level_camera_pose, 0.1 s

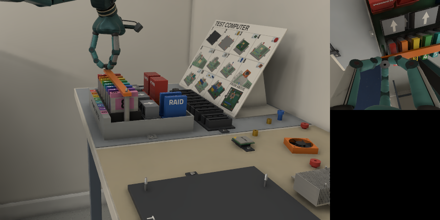R -175 196 1030, -4 100 -9, -39 -10 -91, 18, tips 0 -17 151, 15 9 152, -15 9 152. Base. Camera 331, 1 32 95, 100 -3 0
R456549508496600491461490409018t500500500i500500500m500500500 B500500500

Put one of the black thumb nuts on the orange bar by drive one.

R457550508496599491460490409003t500520490i480485487m521485486
